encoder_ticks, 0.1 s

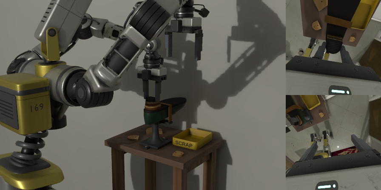R joints -4 135 30 95 -42 103 -155, 339 -319 405, 0 0 -100, 0 -100 0, 110. L joints 126 -9 -121 71 -42 74 -110, 432 -84 205, 0 0 -100, 12 -99 0, 46. Torso joints 323. Base. Camera -623 -1129 582, 67 70 -24, 72 -70 -1
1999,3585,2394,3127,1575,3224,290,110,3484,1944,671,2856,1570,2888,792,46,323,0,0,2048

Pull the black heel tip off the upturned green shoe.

2000,3584,2394,3128,1575,3224,290,73,3489,1946,676,2854,1571,2895,792,36,323,0,0,2048
